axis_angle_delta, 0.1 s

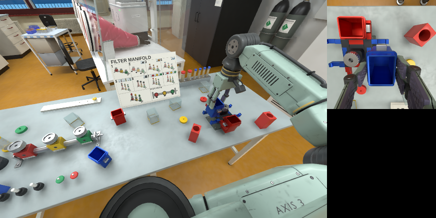R 547 -382 176, 1 0 -100, 0 100 0, 52. Base. Head -17 46. Camera 233 -24 549, 67 -20 -72, -29 -96 0

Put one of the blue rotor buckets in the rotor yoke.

position: 0.0 0.0 -0.3; gripper: 4.3
head: 0.1 0.0
